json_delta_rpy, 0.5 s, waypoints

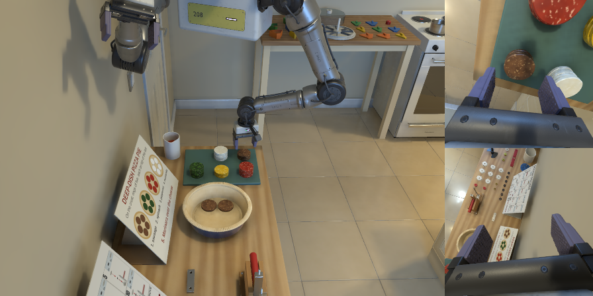R 609 22 727, 64 31 -70, 69 -63 35, 94. L 37 111 83, 0 0 -100, 59 -81 0, 69. Base. Camera 1296 525 1044, -74 -30 -60, -39 92 1

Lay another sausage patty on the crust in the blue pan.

{"left": {"position": {"x": 1.0, "y": -0.4, "z": -33.8}, "grip": 0.70}, "base": {"forward": 0.0, "left": -0.1, "turn_left": 0.0}}
